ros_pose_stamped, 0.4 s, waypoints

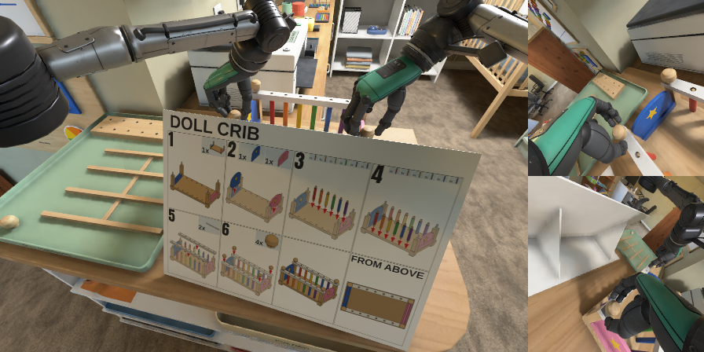R 616 -97 157, 0 1 -100, -33 94 1, 33, tips 15 23 125, 23 71 125, 7 71 125, -10 40 66, -22 40 60. L 644 191 159, 2 0 -100, -37 -93 0, 33, tips 15 -23 124, 23 -71 125, 6 -71 125, -10 -40 66, -21 -39 60. Base. Head 11 34. Camera 173 18 454, 68 16 -71, 19 -98 -4
right_pose: {position: {x: 0.6156, y: -0.0968, z: 0.1568}, orientation: {x: 0.167, y: -0.986, z: -0.004, w: 0.001}}
right_gripper: {position: 0.0331}
right_thumb: {thumb_x: 0.0147, thumb_y: 0.0226, thumb_z: 0.1247}
right_index: {index_x: 0.0233, index_y: 0.0707, index_z: 0.1252}
right_middle: {middle_x: 0.0066, middle_y: 0.0707, middle_z: 0.1255}
right_ring: {ring_x: -0.0099, ring_y: 0.0400, ring_z: 0.0659}
right_little: {little_x: -0.0215, little_y: 0.0395, little_z: 0.0596}
left_pose: {position: {x: 0.6438, y: 0.1909, z: 0.1591}, orientation: {x: 0.982, y: -0.187, z: 0.009, w: 0.001}}
left_gripper: {position: 0.0331}
left_thumb: {thumb_x: 0.0152, thumb_y: -0.0226, thumb_z: 0.1242}
left_index: {index_x: 0.0234, index_y: -0.0706, index_z: 0.1252}
left_middle: {middle_x: 0.0059, middle_y: -0.0709, middle_z: 0.1255}
left_ring: {ring_x: -0.0098, ring_y: -0.0403, ring_z: 0.0661}
left_little: {little_x: -0.0210, little_y: -0.0388, little_z: 0.0600}
base: {forward: 0.0000, left: 0.0000, turn_left: 0.000}
head: {pan: 0.199, tilt: 0.600}

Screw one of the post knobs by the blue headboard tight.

right_pose: {position: {x: 0.6148, y: -0.0972, z: 0.1574}, orientation: {x: 0.167, y: -0.986, z: -0.001, w: 0.004}}
right_thumb: {thumb_x: 0.0140, thumb_y: 0.0220, thumb_z: 0.1247}
right_index: {index_x: 0.0233, index_y: 0.0700, index_z: 0.1251}
right_middle: {middle_x: 0.0066, middle_y: 0.0702, middle_z: 0.1254}
right_ring: {ring_x: -0.0099, ring_y: 0.0399, ring_z: 0.0658}
right_little: {little_x: -0.0210, little_y: 0.0397, little_z: 0.0589}
left_pose: {position: {x: 0.6422, y: 0.1898, z: 0.1596}, orientation: {x: 0.983, y: -0.186, z: 0.005, w: 0.000}}
left_thumb: {thumb_x: 0.0154, thumb_y: -0.0225, thumb_z: 0.1242}
left_middle: {middle_x: 0.0059, middle_y: -0.0710, middle_z: 0.1254}
left_ring: {ring_x: -0.0099, ring_y: -0.0397, ring_z: 0.0657}
left_little: {little_x: -0.0207, little_y: -0.0387, little_z: 0.0599}
base: {forward: 0.0000, left: -0.0001, turn_left: 0.000}
